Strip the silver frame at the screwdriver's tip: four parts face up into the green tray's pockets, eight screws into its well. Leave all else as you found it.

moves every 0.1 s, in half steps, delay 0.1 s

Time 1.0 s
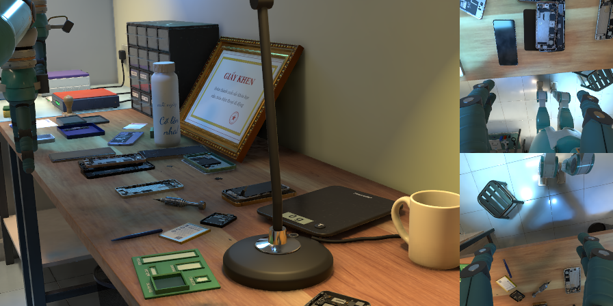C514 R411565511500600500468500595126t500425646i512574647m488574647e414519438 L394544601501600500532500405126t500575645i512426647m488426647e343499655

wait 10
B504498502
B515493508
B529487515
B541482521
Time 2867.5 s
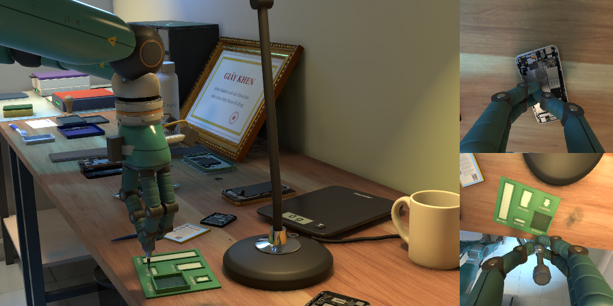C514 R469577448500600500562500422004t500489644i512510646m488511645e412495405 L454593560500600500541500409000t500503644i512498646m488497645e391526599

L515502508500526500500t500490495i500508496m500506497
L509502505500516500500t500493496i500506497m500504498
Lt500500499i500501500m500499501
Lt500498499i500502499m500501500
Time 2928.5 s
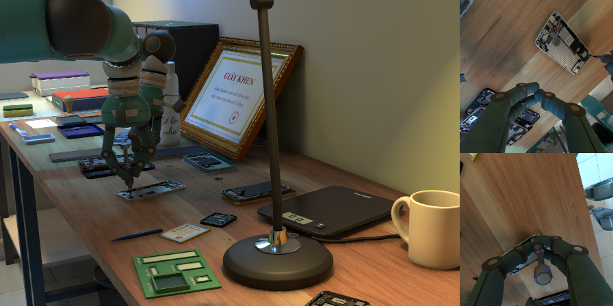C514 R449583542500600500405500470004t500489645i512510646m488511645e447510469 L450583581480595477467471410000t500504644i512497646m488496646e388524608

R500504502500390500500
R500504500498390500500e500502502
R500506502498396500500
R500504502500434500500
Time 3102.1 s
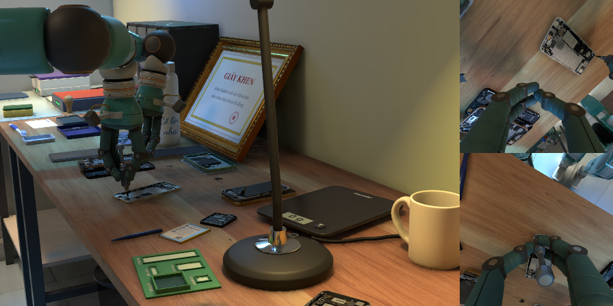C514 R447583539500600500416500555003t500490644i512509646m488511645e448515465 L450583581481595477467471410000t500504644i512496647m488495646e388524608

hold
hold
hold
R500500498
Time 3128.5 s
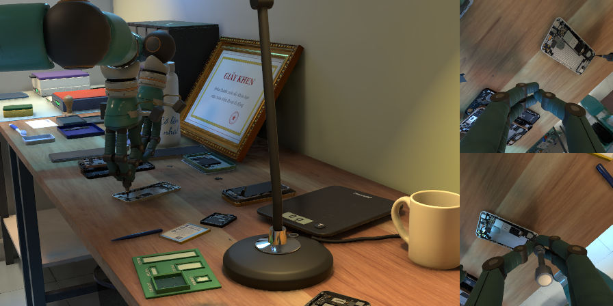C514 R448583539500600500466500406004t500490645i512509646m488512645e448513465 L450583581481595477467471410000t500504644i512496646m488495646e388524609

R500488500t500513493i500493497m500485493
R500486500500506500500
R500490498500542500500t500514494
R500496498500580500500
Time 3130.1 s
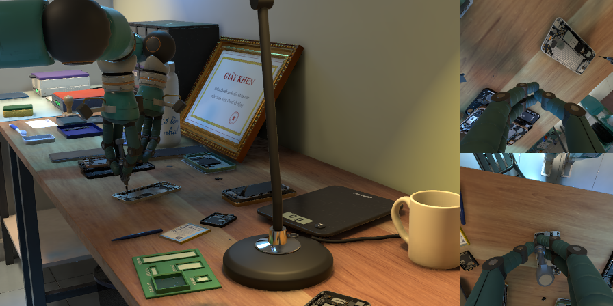C514 R447580539500600499444500583004t500490645i512509646m488512645e447511465 L450583581480595477467471410000t500504644i512496647m488495646e388524609

R498498502500602500500
R500500502500596500500e500498502
R500502502500562500500 Lt500499499i500501499
hold
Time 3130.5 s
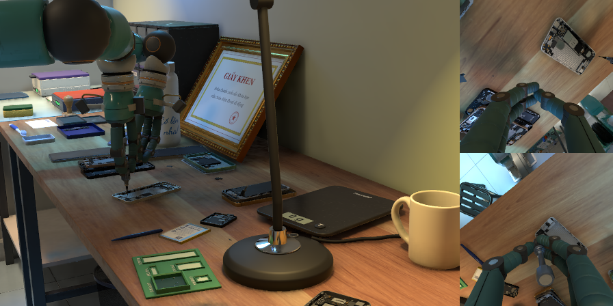C514 R446580539500600500515500599004t500490645i512509646m488512645e448511466 L450583581481595477467471410000t500504645i512496647m488495646e388524609

Rt500517491i500490495m500482492
R500498500500500500500t500513494i500493497m500485494 Li500502499
hold
R500500500500506500500 Lt500498500
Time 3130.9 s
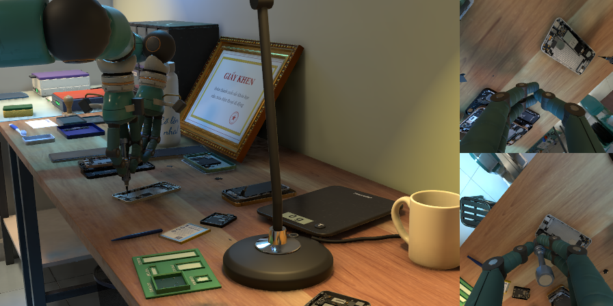C514 R446580539500600500525500597004t500489645i512509646m488512646e448511466 L450583581481595477467471410000t500504644i512496646m488495646e388524609

R500500502500542500500
R502500502500582500500
R502500502500602500500e499492504
R502500502500606500500t500516492i500491496m500483492 Lt500499499
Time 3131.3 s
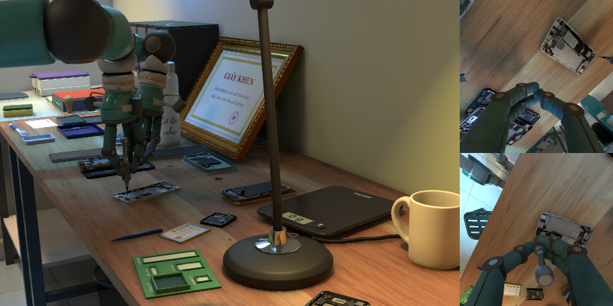C514 R447580540500600500553500585004t500489645i512509646m488512646e448511466 L450583581481595477467471410000t500504645i512496646m488495646e388524609

R503498504502606500500t500518490i500489495m500482491 Lt500500499
R500502502500604500500t500520489i500487494m500480490
R502500502500604500500 Lt500499499
R502500500500606500500e500494500
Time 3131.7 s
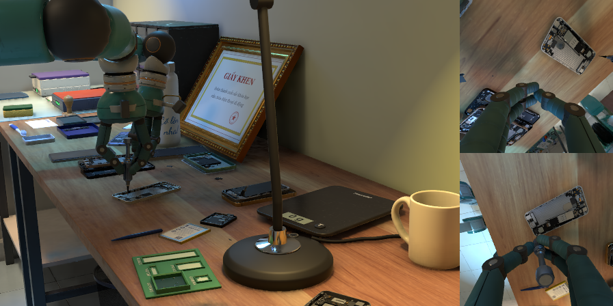C514 R447580540500600500599500514004t500490645i512509646m488512645e447511467 L450583581480595477467471410000t500504644i512496646m488495646e388524608

R502500498500606500500
R502498500500606500500 Lt500498500
R504500499500606500500 Li500502499
R504502497500598498500e500496500
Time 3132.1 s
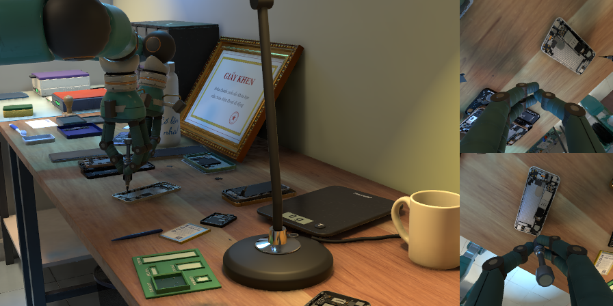C514 R447580540499600500586500448003t500490645i512509646m488512645e447510466 L450583581481595477467471410000t500504644i512496646m488495646e388524608

R502506498500562498500
R500510500
R500512500t500517491i500490495m500482491 Lt500499499
R500510500t500513494i500493497m500485493
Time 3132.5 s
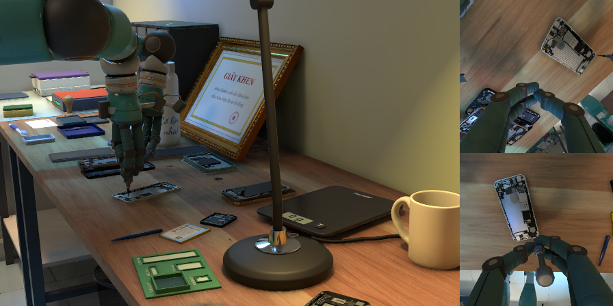C514 R448582540500600500553500415004t500490645i512509646m488512645e448511466 L450583581481595477467471410000t500504645i512496646m488495646e388524609

R500506500500500500500
R500504500
R500504500
R500504500
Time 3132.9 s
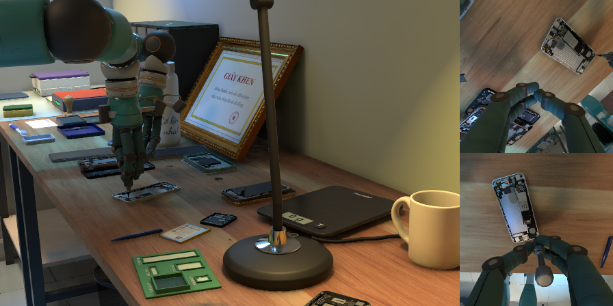C514 R448583540500600500553500415004t500489645i512509646m488512645e448511466 L450583581481595477467471410000t500504644i512496646m488495646e388524609

R500504500t500515493i500492497
Rt500517491i500490496m500483492
Rt500519490i500489495m500481491
Rt500520490i500488495m500480491
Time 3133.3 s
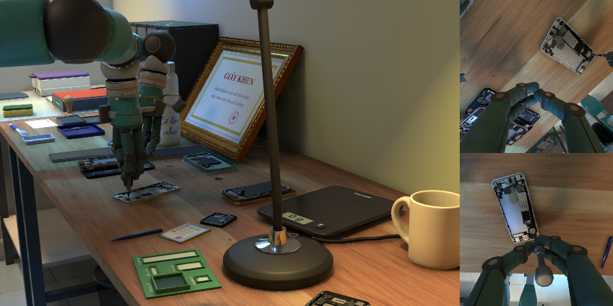C514 R448583540500600500553500415004t500490645i512509646m488512645e448511466 L450583581481595477467471410000t500504644i512496646m488495646e388524608

hold
hold
hold
hold
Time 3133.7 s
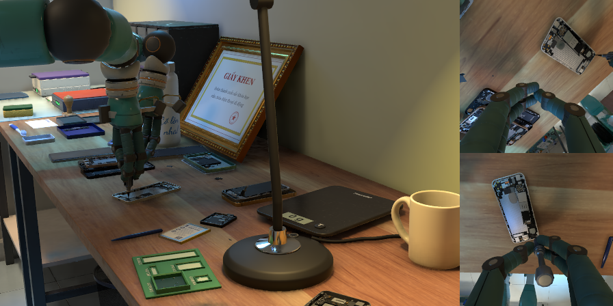C514 R448583540500600500553500415003t500490645i512509646m488512645e448511466 L450583581481595477467471410000t500504644i512496646m488495646e388524608

hold
R500500500
R500496500
R500496500
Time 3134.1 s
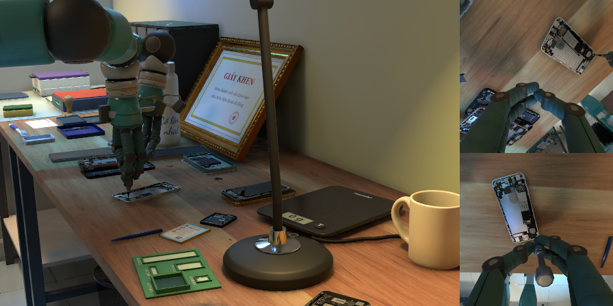C514 R448583540500600500553500415004t500490645i512509646m488512645e448511467 L450583581480595477467471410000t500504644i512496646m488495646e388524608

Rt500515493i500492497m500484493
Rt500513493i500493497m500485493
R500502500
R500504500
R500506500
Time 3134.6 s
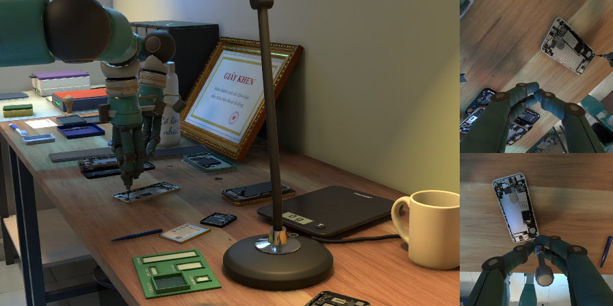C514 R448583540500600500553500415004t500489645i512509646m488512645e448511466 L450583581481595477467471410000t500504644i512496646m488495646e388524609

hold
R500504500
Rt500516492i500492496m500484493
Rt500518491i500490496m500482492
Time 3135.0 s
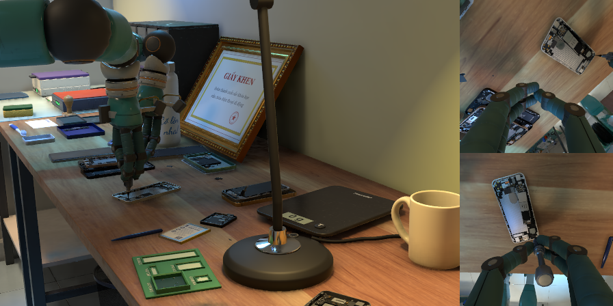C514 R448583540500600500553500415004t500489644i512509646m488511645e448511466 L450583581481595477467471410000t500504644i512496646m488495646e388524609

Rt500520490i500488495m500481491
hold
R500504500500496500500
R498504500500470500500
R498504500500442500500
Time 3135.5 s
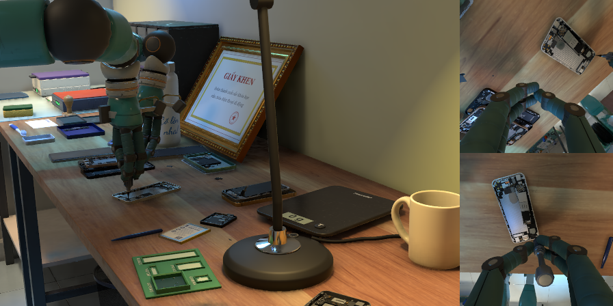C514 R448583540500600500556500417003t500489644i512509646m488511645e448511466 L450583581481595477467471410000t500504644i512496646m488495646e388524609

R498504500500418500500e500500502
R496506503498402500500
R496506501498396500500
R496504501500396502500e500500500
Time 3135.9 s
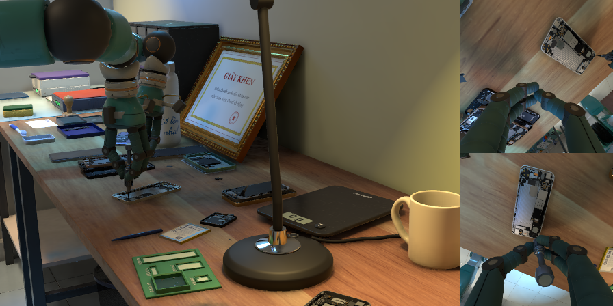C514 R447583540500600500594499465003t500489644i512509646m488511645e448512467 L450583581481595477467471410000t500504644i512496646m488495646e388524609

R498506498500396502500
R498506498500396500500
R496504499498396500500
R498506498498402500500e500500500
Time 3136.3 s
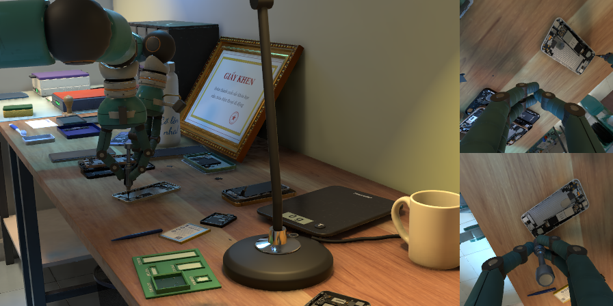C514 R447583540500600500592500538003t500489644i512509646m488511645e448512467 L450583581481595477467471410000t500504644i512496646m488495646e388524609

R498506498500436500500
hold
hold
hold
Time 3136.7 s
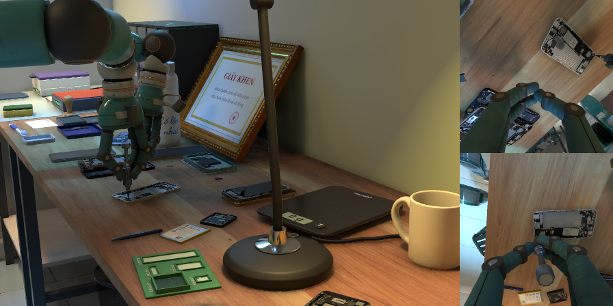C514 R447583540500600500572500569003t500489644i512509646m488511645e448511467 L450583581481595477467471410000t500504644i512496646m488495646e388524609

hold
hold
R500504498498470502500
R499504496498438502500
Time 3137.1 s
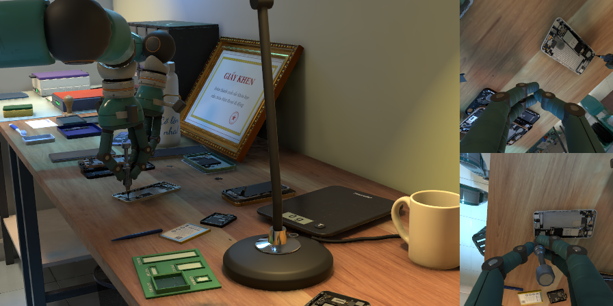C514 R447583540500600500572500569003t500489644i512509646m488511645e448511467 L450583581481595477467471410000t500504644i512496646m488495646e388524609

R499506496500414500500
R497506496500402500500e499498496
R497504496500396500500
R499504496498394500500
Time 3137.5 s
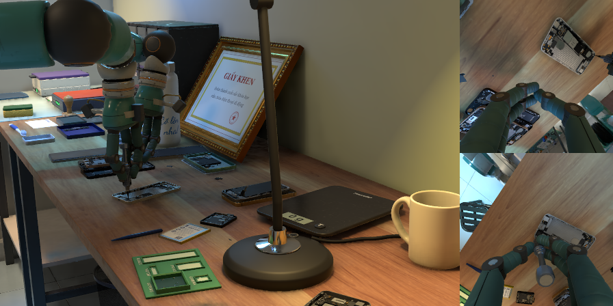C514 R446583540500600500514500599003t500489644i512509646m488511645e447511466 L450582581481595477467471410000t500504644i512496646m488495646e388524608

R501504496498394500500
R501504496498396500500e500500500
R501504496500396502500
R502504498500402502500
